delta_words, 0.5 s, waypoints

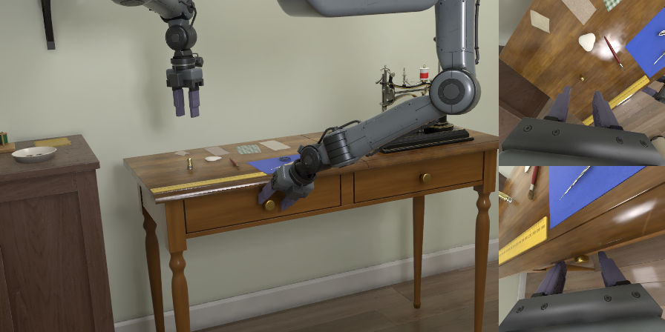R 37 521 1604, -53 67 51, 84 42 33, 60. L -190 295 1753, 0 100 0, 83 0 -56, 42. Base. Camera 572, -1 25 97, 100 5 0

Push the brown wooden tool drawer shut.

R right 33 up 39 near 35 tipaway 0 L down 1 near 1 tipaway 0 B500500500
